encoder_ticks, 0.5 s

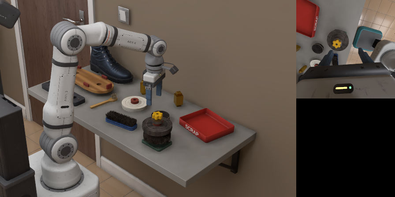R joints 10 5 108 0 67 61, 477 -78 252, -1 0 -100, -94 -33 1, 81. Torso joints 418. Base. Camera -727 -1241 1169, 62 62 -48, 71 -71 1
2167,2101,3280,2046,2816,2737,81,418,0,0,2048

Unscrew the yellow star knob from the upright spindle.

2141,2159,3276,2047,2760,3368,62,418,0,0,2048
